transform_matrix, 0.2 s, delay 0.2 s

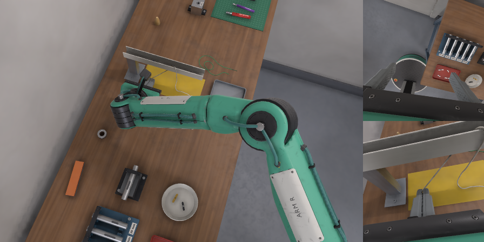R 591 -774 32, -8 -79 -61, -99 11 -1, 1. L 587 -82 302, 0 0 -100, 0 -100 0, 110. Camera 435 -338 890, 3 -36 -93, -98 -20 4
right matrix: -0.075 -0.994 -0.083 0.591 -0.608 0.111 -0.786 -0.774 0.791 -0.008 -0.612 0.032; gripper: 0.001
left matrix: 1.000 0.002 -0.002 0.587 0.002 -1.000 0.002 -0.082 -0.002 -0.002 -1.000 0.302; gripper: 0.110

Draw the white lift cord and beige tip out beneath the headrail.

right matrix: -0.085 -0.993 -0.078 0.632 -0.692 0.115 -0.712 -0.756 0.716 -0.007 -0.698 0.025; gripper: 0.000
left matrix: 1.000 0.002 -0.003 0.587 0.002 -1.000 0.002 -0.082 -0.003 -0.002 -1.000 0.302
